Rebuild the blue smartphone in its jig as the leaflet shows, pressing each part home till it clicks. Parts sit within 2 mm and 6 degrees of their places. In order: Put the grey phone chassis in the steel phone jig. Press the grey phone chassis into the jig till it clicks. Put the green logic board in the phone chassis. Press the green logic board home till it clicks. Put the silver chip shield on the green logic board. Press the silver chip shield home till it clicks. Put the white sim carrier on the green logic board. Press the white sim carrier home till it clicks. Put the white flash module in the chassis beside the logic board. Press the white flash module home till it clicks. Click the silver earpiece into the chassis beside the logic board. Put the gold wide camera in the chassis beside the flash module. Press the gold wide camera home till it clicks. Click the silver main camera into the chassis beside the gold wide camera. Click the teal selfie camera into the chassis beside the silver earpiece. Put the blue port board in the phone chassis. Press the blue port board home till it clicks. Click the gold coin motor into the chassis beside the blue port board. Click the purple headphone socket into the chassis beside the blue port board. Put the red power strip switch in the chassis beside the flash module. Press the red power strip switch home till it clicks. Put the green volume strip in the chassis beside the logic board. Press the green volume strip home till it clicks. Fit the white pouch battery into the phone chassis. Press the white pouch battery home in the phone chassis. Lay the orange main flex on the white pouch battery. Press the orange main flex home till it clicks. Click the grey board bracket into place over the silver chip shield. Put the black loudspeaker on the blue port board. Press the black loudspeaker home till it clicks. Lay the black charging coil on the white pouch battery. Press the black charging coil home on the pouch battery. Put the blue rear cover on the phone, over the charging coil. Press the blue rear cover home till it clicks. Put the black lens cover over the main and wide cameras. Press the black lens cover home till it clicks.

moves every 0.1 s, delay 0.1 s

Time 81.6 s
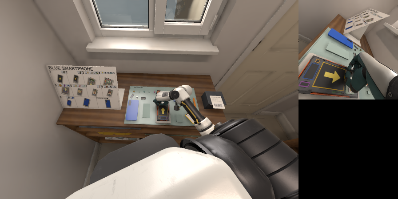C558 R518675343490599503404489527000t518536605i519555607m506543571r491540563l479539557e576628263

Rt500503499m500500497r500500497
Rm500500497l500501498
Rm500500497r499501498
R499498499
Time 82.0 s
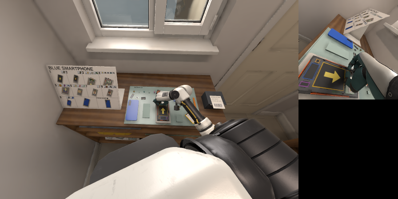C558 R518674343490599503404489527000t518536606i519555608m506543567r491540559l479540553e576628263

R499497499m500501498l500501499
R499496499r500501499
R500495499
R499493499
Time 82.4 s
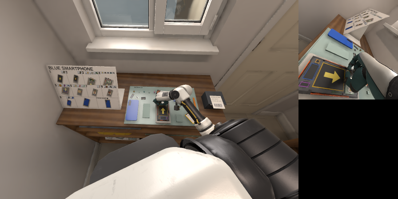C558 R518674343490599503404489527000t518536606i519555608m506544564r490541558l479541552e577627263

R499491500
hold
R499496500
hold
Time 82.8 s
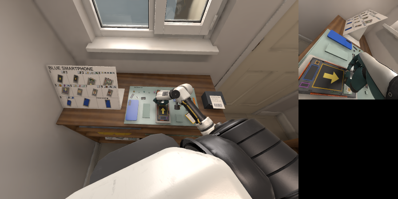C558 R518672343490599503404489527000t518536606i519555607m506544564r490541558l479541552e578627264

hold
R499498500500497499500
R499498500500494499500
R499498501499491500500
R499499501499489500500
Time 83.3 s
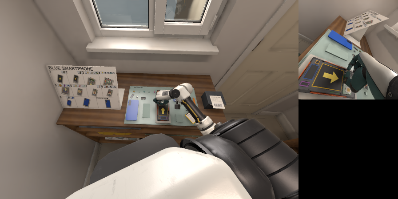C558 R518671343490599503403490523000t518536606i519555607m506544564r490541558l479541552e577627266

R498500501499489500500
R498502500500490500500
R498502499500494500500
R499501499
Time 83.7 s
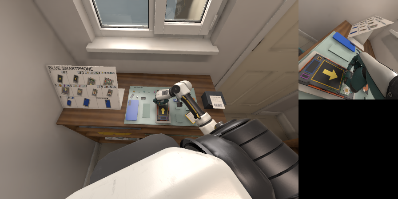C558 R518672343490599501401490510000t518536606i519555607m506544564r490541558l479541552e576627269

hold
R500499500
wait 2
R499500500
R499501500
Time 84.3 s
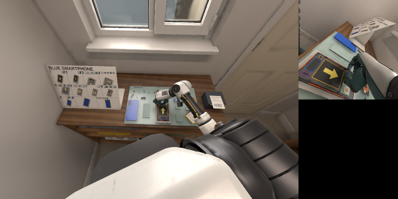C558 R518673343490599500401490509000t518536606i519555607m506544564r490541558l479541552e575627269

R499502500
R499502500
hold
hold
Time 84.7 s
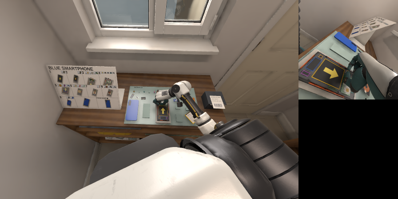C558 R518674343490599500401490509000t518536606i519555607m506544564r490541558l479541552e575627269

R500499499
hold
hold
hold
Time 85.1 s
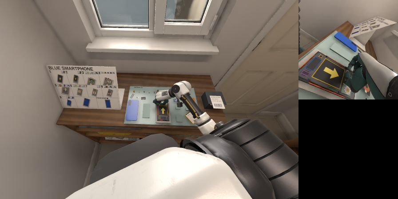C558 R518674343490599501401490509000t518536606i519555608m506544564r490541558l479541552e575627269

Ri500497499r500501499
Rt500501500i500499500r500501500
Rt500499500i500501500r500499500
R499499500t500497500i500503499r500499500
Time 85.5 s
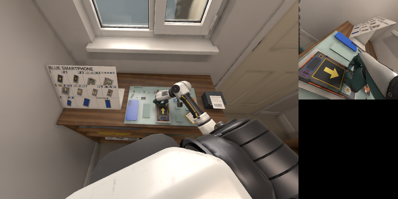C558 R518674343490599500401490509000t518536606i519555608m506544564r490542558l479541552e575627269

hold
Rt500499500i500504500m500499504r500500503l500498502
Rm500500506r500499504l500499504
R500498499m500499507l500499503
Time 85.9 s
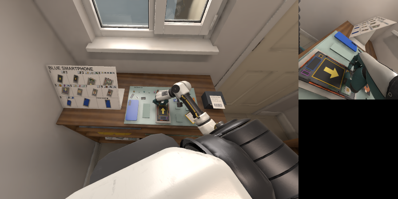C558 R518674343490599500401490509002t518534606i519559607m506544566r490541559l479540553e575627269

Ri499500500m500500506
R500496499r500500502l500500502
R499495500
R495494502r500500502
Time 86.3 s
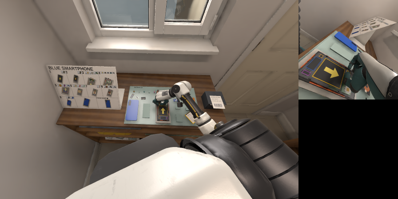C558 R518673343490599501401490509002t518534606i518560607m506543573r490540562l478540557e575627269

R491495505m500500501r500500502l500500502
R489497505r500500502
R492498504r500500502
R495499501l501499501
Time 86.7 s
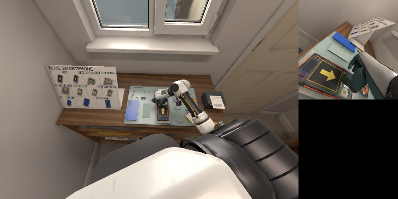C558 R516672344490599500401490509002t518534606i518560607m506543574r490540565l478540559e572628271

hold
R499499499
hold
hold
R501496499500503500500t500498500i500501500
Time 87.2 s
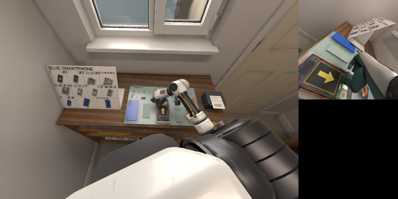C558 R515672345490599500401490509002t518534606i518560607m506543574r490540566l479539560e571629271

R503494499500505500500
R506495499501508500500
R507497499501509500500
R507499498500509500500
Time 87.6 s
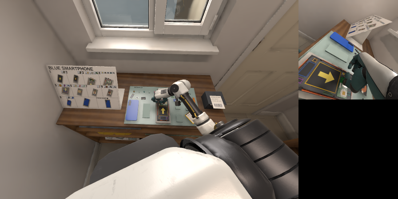C558 R517671345490599502402490517004t518533606i518561608m506543574r490540566l479539560e575627268

R505499498500508500500
R503500499
hold
R500500500500501500500
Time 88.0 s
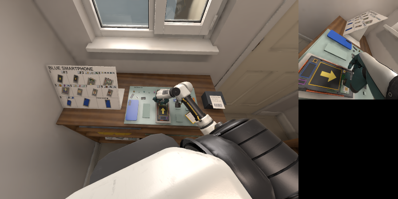C558 R519671344490599503404490524004t518532606i518561608m506543574r490540566l479539560e577627266

hold
hold
hold
R498501496
R497503494500501500500
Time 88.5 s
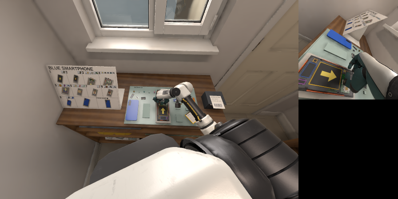C558 R519672344490599503404490525004t518532606i518561608m506543574r490540566l479539560e578627266

R497505493
R498505496
R499504498
hold
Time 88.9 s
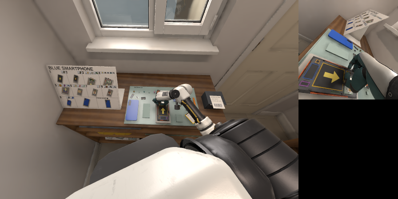C558 R518674343490599503404489526004t518532606i518561608m506543574r490540566l479539560e577628264

R499500500
hold
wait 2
Rt500504500i500495500
hold
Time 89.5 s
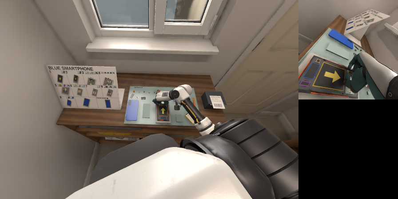C558 R518674342490599503404490526004t518533606i518561608m506543574r490540566l479539560e576628264

hold
Rt500502500i501495500
Ri501495500
Rt500497500i500499500
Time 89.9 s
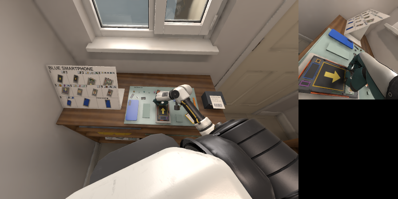C558 R518674343490599503404489526000t518536606i519555608m506543574r490540566l479539560e576628264

Rt500500499i500498498m500500499r500500499l500500499
Rt500501499m500500497r500500497l500500497
Rt500502499i500497498
Rt501503499i501496498m500500497r500500497l501500497
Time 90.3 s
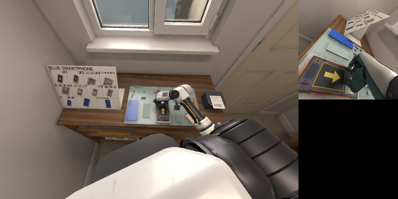C558 R518674343490599503404490526000t518535606i519555608m507543572r490540564l479539558e576628264

Rm500500497r500500497l501501498
Rm500500497l501501498
Rt500503499m500500497r500500497l500500498
Rm500500497r500501498l500500498
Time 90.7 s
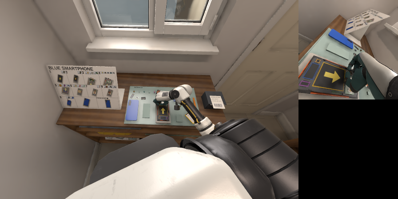C558 R518674343490599503404490526000t518535606i519554608m507543569r491540561l479540555e576628264

Rm500500497
R500497499
R500496499m500501498r499501499l500501499
R499494499
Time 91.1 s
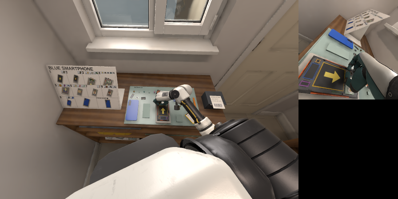C558 R518674342490599503404490526000t518536606i519555608m507543565r491541559l479540553e577627264

R499493499
R499491500t500504498r500501499
R499493500
hold
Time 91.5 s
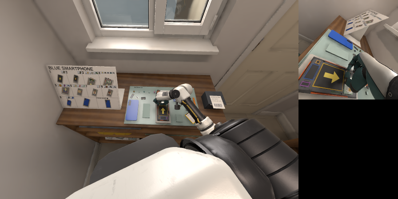C558 R518672342490599503404490526000t517535606i519554608m507544564r490542558l479541553e578627264

hold
hold
R499499500500498500500
R499498500500496500500
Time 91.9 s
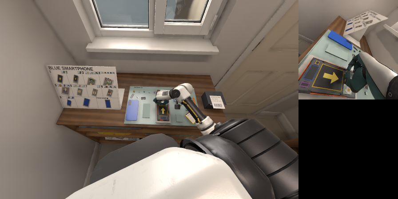C558 R518671342490599503404489525000t517536606i519554608m507544564r490542558l479541552e578627264

R499498501500493500500
R498499501500491500500
R498501501500491500500
R498503500500493500500
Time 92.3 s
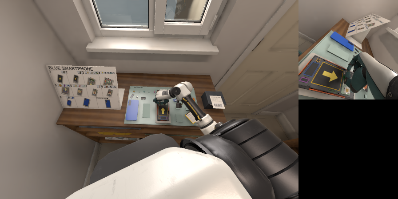C558 R518672343490599502402489515000t517536606i519554608m507544564r490542558l479541552e577627268

R498503500500496500500
hold
hold
hold
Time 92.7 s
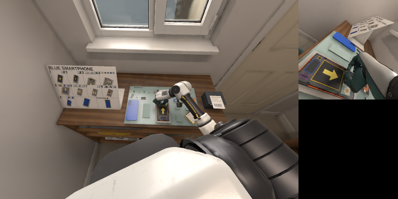C558 R518673343489599501401489512000t517536606i519554608m507544564r490542558l479541552e576627268

R500500499
R500502499500500499500
hold
R498502500
hold
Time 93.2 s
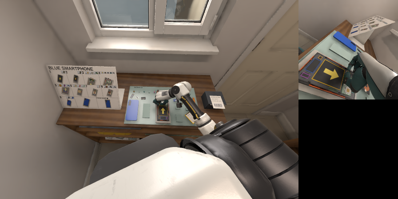C558 R518674343490600501401490512000t517536606i519554608m507544564r490542558l479541552e575627268

Rt501505498i500496499
R500499499
hold
hold
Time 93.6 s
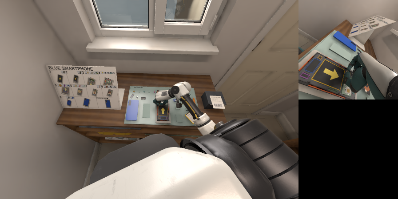C558 R518674343490600501401490512000t517536606i519554609m507544564r490542558l479541552e575627268

hold
R499498500500502500500
R499497501500504501500t502503498i501497498
R499498501500504501500t501503498m500500501r500500501
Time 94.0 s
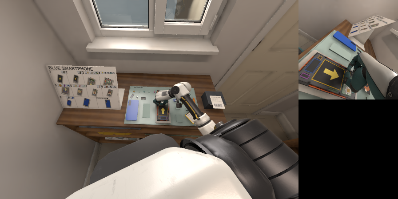C558 R518674343490599501402490514000t518536606i519554609m507544564r490542558l479541552e575627268

R499499500m500500502l500500501
R499500500
Rr500500501
hold
